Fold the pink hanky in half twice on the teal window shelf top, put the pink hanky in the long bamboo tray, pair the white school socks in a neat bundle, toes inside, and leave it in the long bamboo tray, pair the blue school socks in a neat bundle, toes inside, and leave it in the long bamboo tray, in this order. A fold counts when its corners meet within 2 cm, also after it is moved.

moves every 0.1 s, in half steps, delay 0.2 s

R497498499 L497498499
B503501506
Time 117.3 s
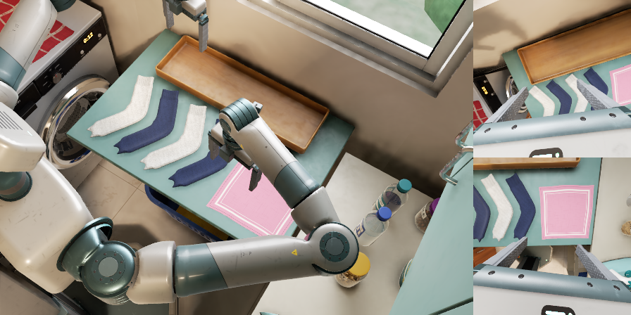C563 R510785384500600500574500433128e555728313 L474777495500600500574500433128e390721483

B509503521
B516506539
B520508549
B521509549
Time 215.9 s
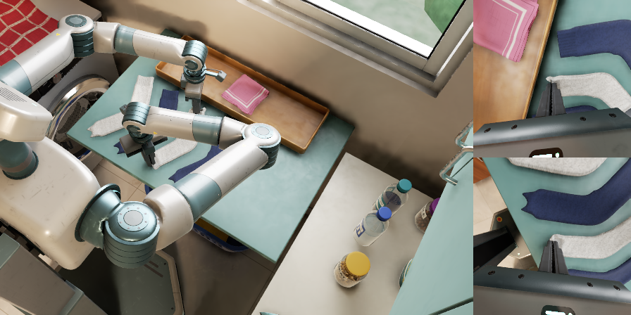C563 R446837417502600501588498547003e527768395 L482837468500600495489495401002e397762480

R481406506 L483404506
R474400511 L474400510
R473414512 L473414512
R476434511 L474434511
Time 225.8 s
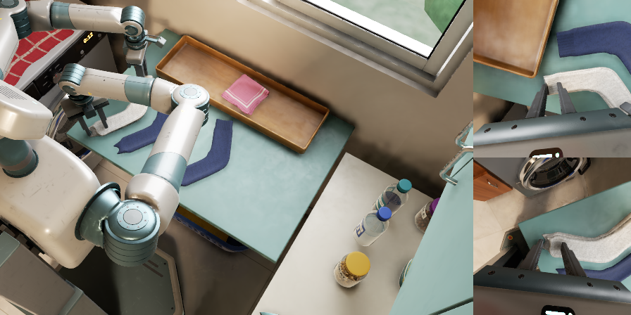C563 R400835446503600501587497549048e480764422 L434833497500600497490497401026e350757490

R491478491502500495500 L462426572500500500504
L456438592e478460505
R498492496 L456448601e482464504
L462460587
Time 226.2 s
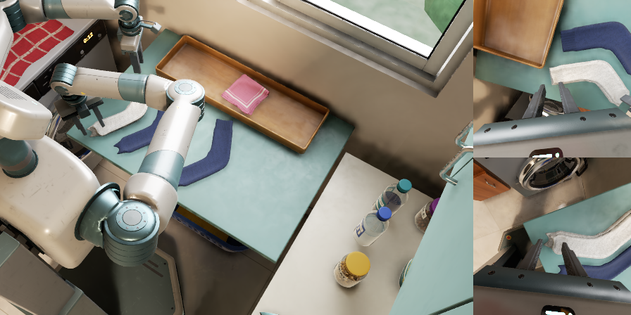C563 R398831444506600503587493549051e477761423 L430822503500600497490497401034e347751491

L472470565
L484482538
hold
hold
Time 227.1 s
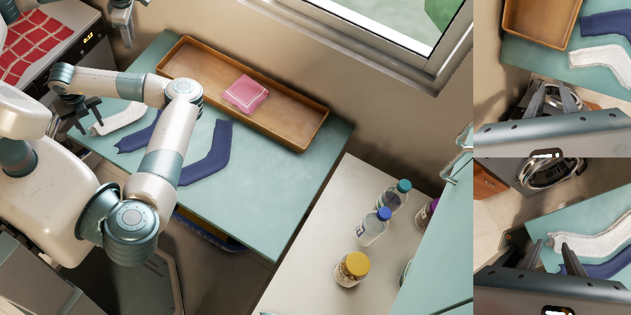C563 R398830444507600503587493549051e476761424 L423814521500600497490497401034e344746492

R501550497502500499489
R506538499
R513520505502500499483
R522516510
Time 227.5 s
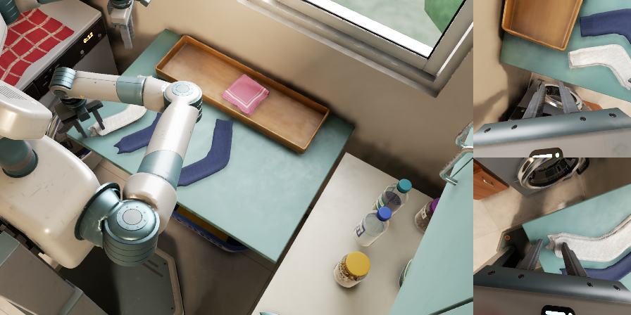C563 R398837444507600503587493549040e475764423 L423814521500600497490497401034e344746492

R527516512501500497489e519510494
R531516515504500494500e514506496
R527516512506500493491e507506497
R524516509504502494491
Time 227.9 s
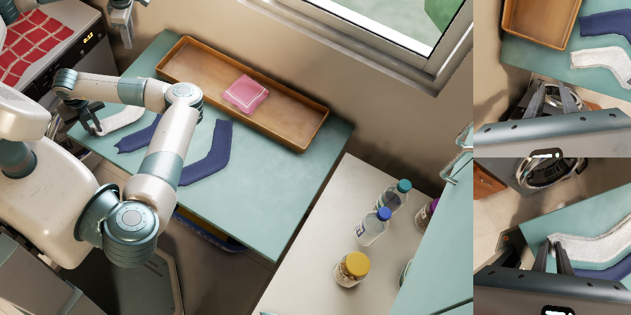C563 R399837445507600503587492549017e477764423 L423814520500600497490497401034e344746492

R514516502502502495495
hold
R509516500499500498500
hold
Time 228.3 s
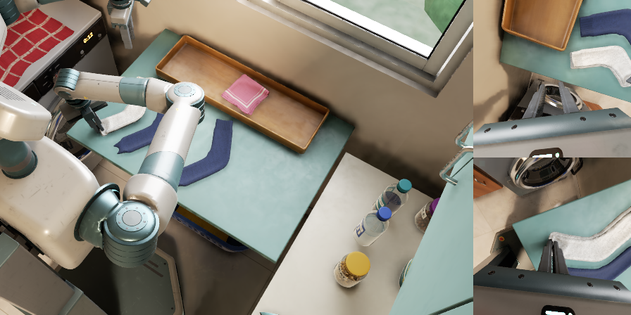C563 R402837447510599506587489549004e477763423 L423814520500600497490497401034e344746492

hold
hold
hold
R512504501498500501500
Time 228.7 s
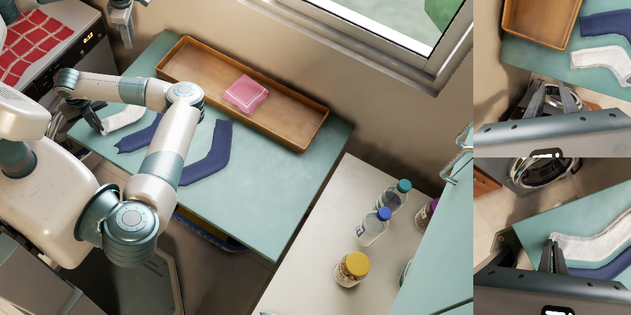C563 R402837447510599506586488549004e477763423 L423814520500600497490497401034e344746492

R516490506496500506500
R529466515494500511500
R537444525490500518500
R553434535489500520500
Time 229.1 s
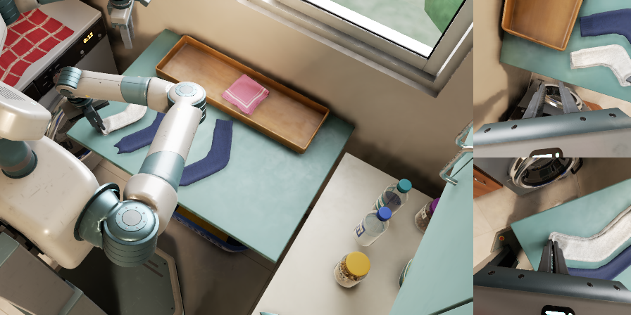C563 R404836448508600504587491549004e480763422 L423814521500600497490497401034e344746492

R564442546488500523500
R575468554487500524500
R576494558486500526500e567518470
R572520553487500524500
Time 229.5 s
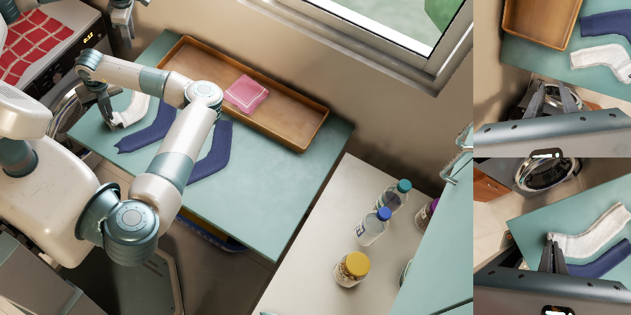C563 R412828454498600498587502549004e489759421 L423814521500600497490497401034e344746492

R563536546489500520500
R548538533493500514500
R531530521497500508532
R518520510498500505500
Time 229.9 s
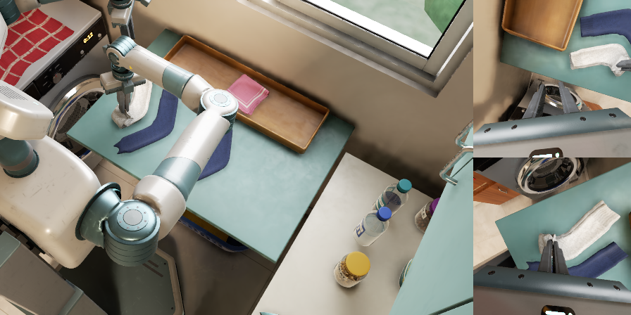C563 R424831463485598490586518548004e499763415 L423814521500600497490497401034e344746492

hold
hold
hold
R507498501
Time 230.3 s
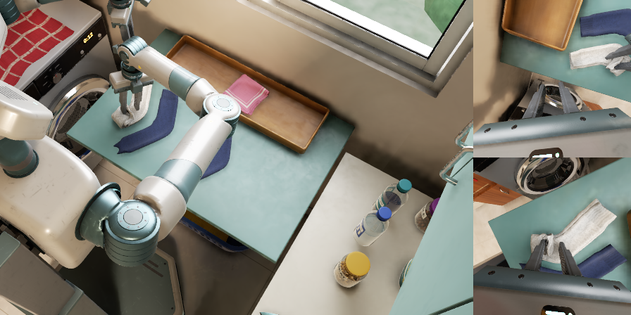C563 R426834465482598489585521548036e500765414 L423814521500600497490497401034e344746492

R512498503
R522492510
R528486514
R531476515
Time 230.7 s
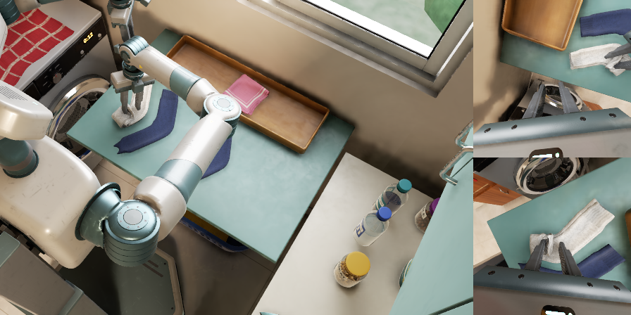C563 R427834465482598489585521548036e500765414 L423814521500600497490497401034e344746492

R530470513
R524468509
R516470506
hold
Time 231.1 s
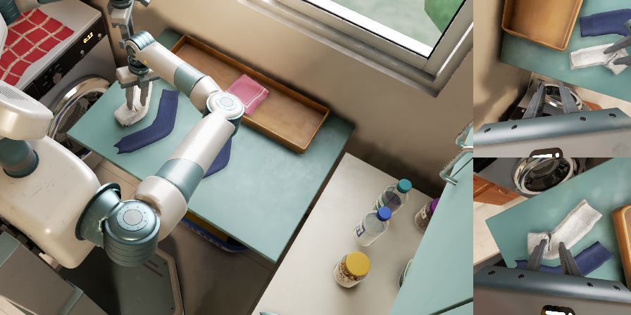C563 R432830468482598489585521548036e503762414 L423814521500600497490497401034e344746492

hold
hold
hold
R505488487502500499500
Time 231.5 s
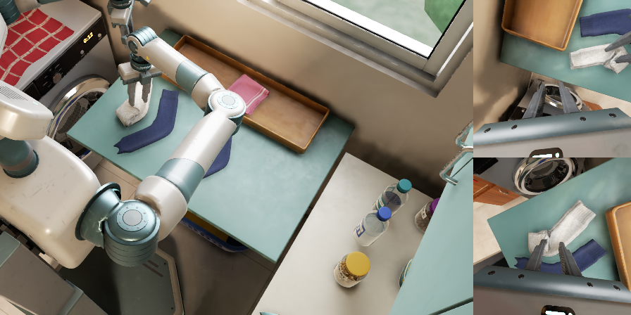C563 R433828469482598489585521548036e503761414 L423814521500600497490497401034e344746492

R511476475
R523456454503500497500 L501498493
R531444433504500494500 L505500487
R543442410503500492500 L511502475
R549448395505500491500 L517504464498500501500
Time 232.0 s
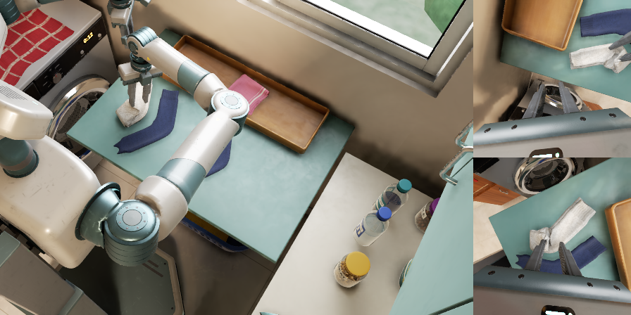C563 R434825466483598490585520548036e506759413 L423814521500600497490497401034e344746492

R557462382505500491500 L524508450
R560472374504500489503 L530510440496500500500
R563480371504500489500 L532512435496500500500
R563486371504500489500 L530514436496500500500
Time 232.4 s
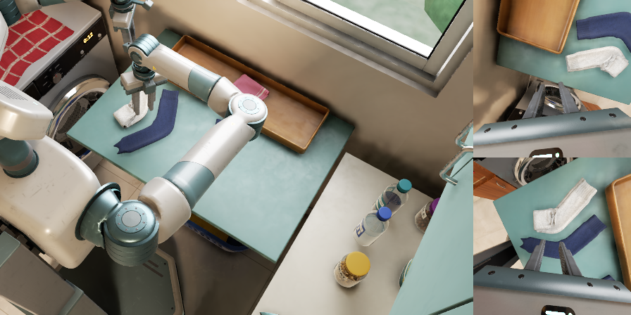C563 R441817452488599493586514549036e518755406 L425815516500600496490496401034e345747492

R563498371504500489500 L526516440496500500500e524510500
R561510372504500489500 L525520447
R561522372504500489500 L521522458
R560532374502500490500 L517526464498500501500
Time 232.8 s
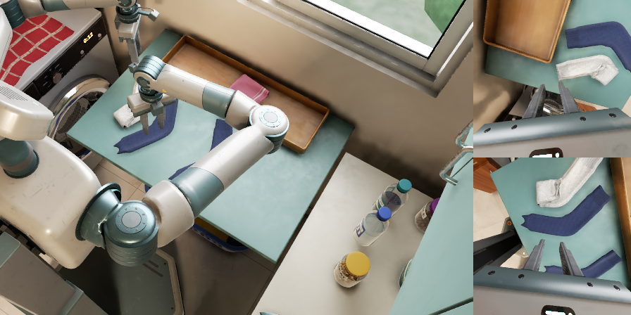C563 R452815430494600497587506549039e533753393 L430818506500600494490494401034e348749492

R558536380503500492500 L514526472
R553536388503500492500 L511524475
R542530409 L509520481
R531520431500500496500 L506514484
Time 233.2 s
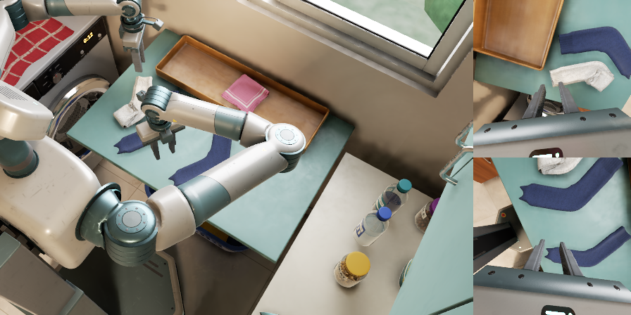C563 R461820411499600500587501549039e542756381 L433822500499600493490493401034e350752491

R517512460 L504508489
R508506479
R503502492499500498500
hold
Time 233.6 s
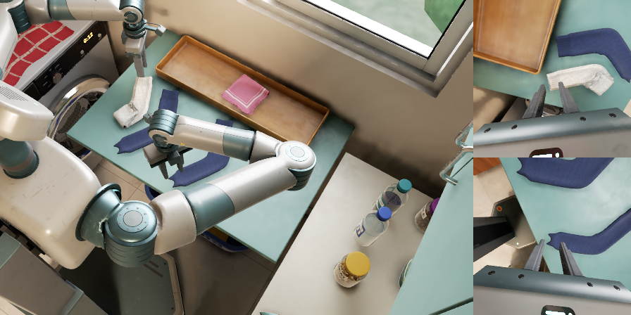C563 R466823401501600501587499549039e546758375 L434824498499600493490493401034e350753491

hold
hold
L499504498
L497510499500498500500
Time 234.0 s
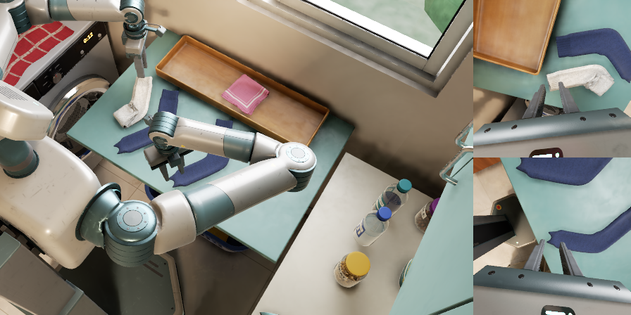C563 R467823400502600500587498549039e546758374 L434825498499600493490493401034e351753491

R499498498 L497522497
L497532497500496500503
L497542497500496500500
L497548497500496500500
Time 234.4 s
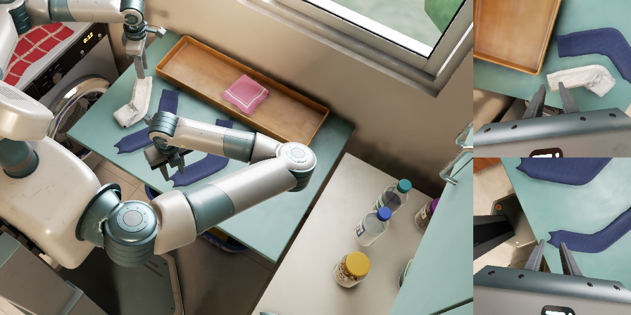C563 R467823400502600500587498549039e546758374 L434827498499600492491492401034e350754491

L497546497
L497542499
L497532499
L499522498502498499492
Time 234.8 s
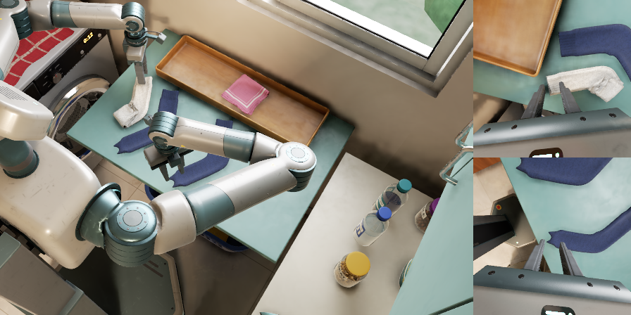C563 R467823400502600500587498549039e546758374 L434835498499600492493492401037e350759490

L499512492
L498508486500500500491
L498508481497500499500
L497508479496500500490
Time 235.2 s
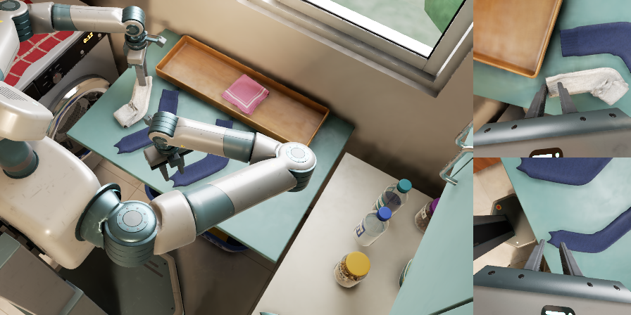C563 R467823400502600500587498549039e546758374 L434837497500600493494493400021e350760490

L496508477492500501500
L496508477490500502494
L496508482492500501494
hold
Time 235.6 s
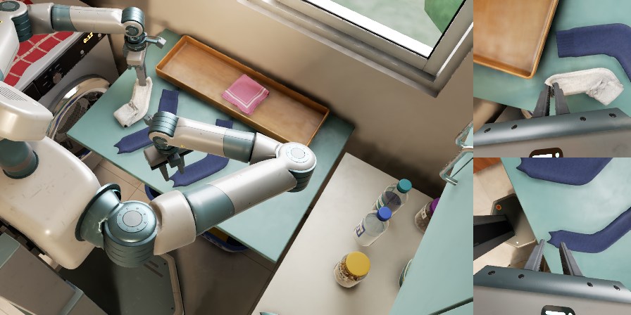C563 R467823400502600500587498549039e546758374 L434837495500599489494489401004e350760489

hold
hold
L497508493498500501490
hold
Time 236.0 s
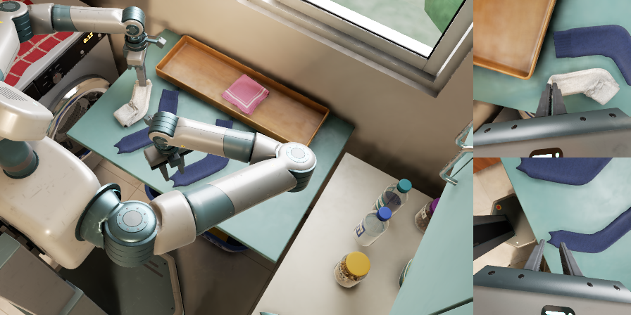C563 R467823400502600500587498549039e546758374 L434837494500599488494488401004e350761489

hold
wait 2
L496496491503502501500
L495480485506504499500
L493452475510508498500e490472507
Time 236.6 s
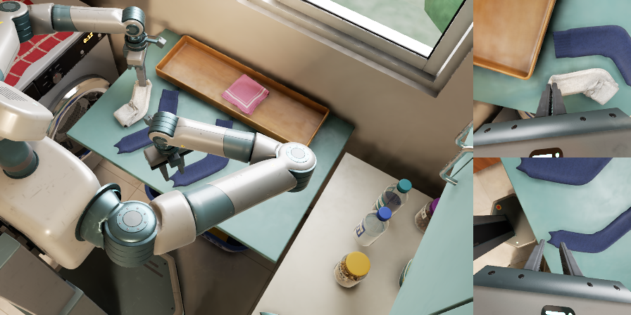C563 R467823400502600500587498549039e546758374 L434837494500599487494487401004e350761489

L492426462514510496500e484458509
L487412442515518495500
L482414427516524497500
L477430410516530497500
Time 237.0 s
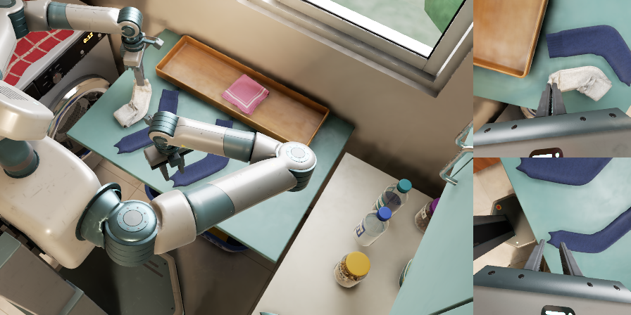C563 R467823400502600500587498549039e546758374 L433830490501600493490493401004e348757490

L472448399515536495500
L465474393517540494500
L460498391517542494500
L458522398517540494500
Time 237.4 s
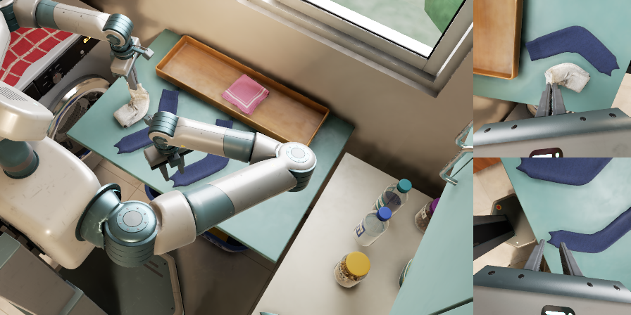C563 R467823400502600500587498549039e546758374 L429819476503600502474503404004e345752491

L461538408515538495500
L464548424514532496500
L468552438510526498500
L475544454507518497500
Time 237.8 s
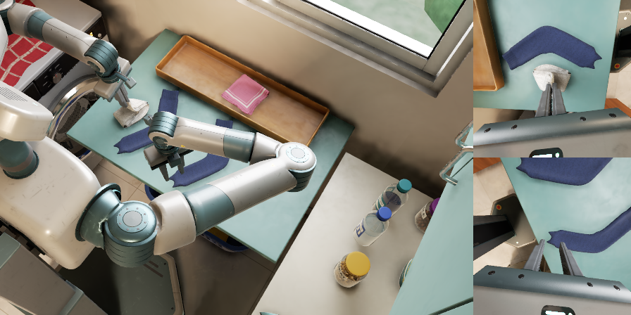C563 R467823400502600500587498549039e546758374 L423823461507599511454513412004e342754490

L483534466505512498532
L490518478
L494510487
L498502495500502500500
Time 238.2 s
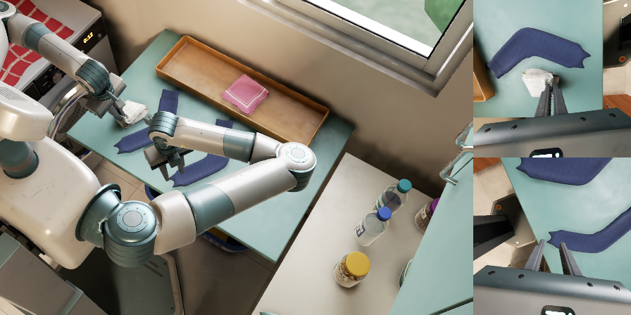C563 R467823400502600500587498549039e546758374 L419830454510598515446518418035e341761489

L498500496
L495500494498500501500
L492500488497500503500
L487498482492500506500e503488503
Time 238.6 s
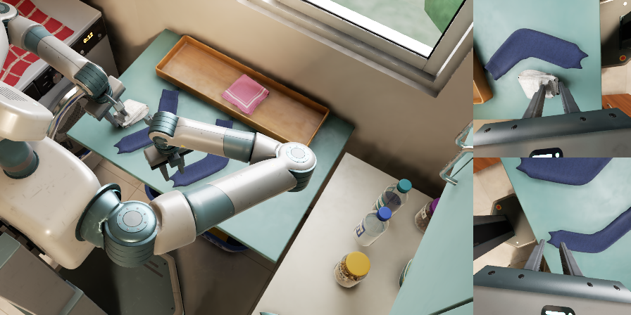C563 R467823400502600500587498549039e546758374 L419830453510598514445518418036e341761488

L485492476487500510500e504486505
L484480474483500512500e503478507
L485472476482500513500
L489468481483500510500
